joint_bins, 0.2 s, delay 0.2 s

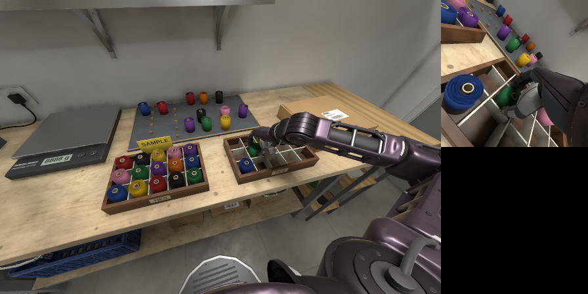R joints 69 81 -71 131 59 -58 42, 442 -245 63, 8 2 -100, 96 25 9, 40, tips 12 12 104, 21 65 105, 5 65 105, -9 36 47, -18 35 42. Torso joints 639. Base. Camera 127 -25 459, 66 -18 -73, -27 -96 0

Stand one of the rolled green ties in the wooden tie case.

128 128 128 128 128 128 128 80 128 128 128 128 128 128 128 128 128 128 128 128 128 128 128 128 128 128 128
